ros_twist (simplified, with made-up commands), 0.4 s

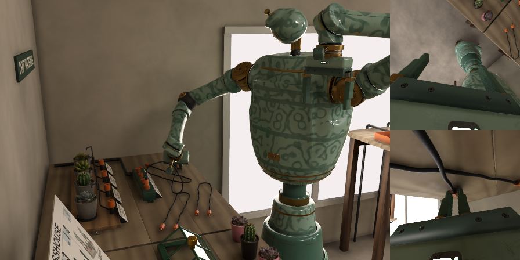R 262 -456 18, -49 -51 -70, 72 -70 0, 13. L 330 309 431, 0 0 -100, 1 -100 0, 110. Base. Camera 1240 855 613, -62 -75 -25, -77 64 -1

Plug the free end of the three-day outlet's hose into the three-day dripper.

right_twist: {linear: {x: 0.032, y: -0.006, z: 0.056}, angular: {x: 0.09, y: -0.18, z: -0.06}}
right_gripper: {position: 0.000}
left_twist: {linear: {x: 0.000, y: 0.000, z: 0.000}, angular: {x: 0.00, y: 0.00, z: 0.00}}
left_gripper: {position: 0.110}
cmd_vel: {linear: {x: 0.000, y: 0.000}, angular: {z: 0.000}}
